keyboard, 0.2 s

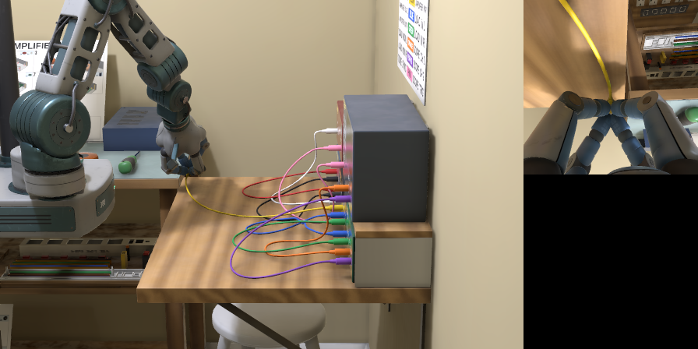R -178 557 1937, 7 80 60, -63 -43 65, 4, tips 0 -14 155, 13 0 155, 0 9 152, -9 0 153. Base. Camera 604, 0 29 96, 100 2 0

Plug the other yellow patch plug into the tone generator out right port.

> d1 r11 x4 thumb 0 -1 0 index 1 0 1 middle 0 1 1 ring -1 0 1
